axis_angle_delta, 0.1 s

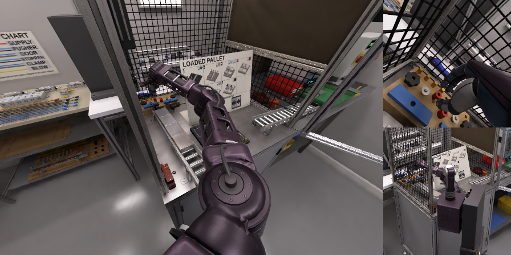R 598 -528 102, 16 -8 -98, 86 -47 18, 20, tips 12 23 104, 20 56 105, 5 56 105, -8 34 55, -18 33 50. Base. Head -60 43. Camera 92 -75 450, 36 -63 -68, -87 -50 0

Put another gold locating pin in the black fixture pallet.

position: 3.3 -1.7 -1.5; rotation: -0.46 -0.69 -0.56 5.3; gripper: 2.0; thumb: 0.0 0.0 0.0; ring: 0.0 0.0 0.0; little: 0.0 0.0 0.0
base: 0.0 0.0 0.0
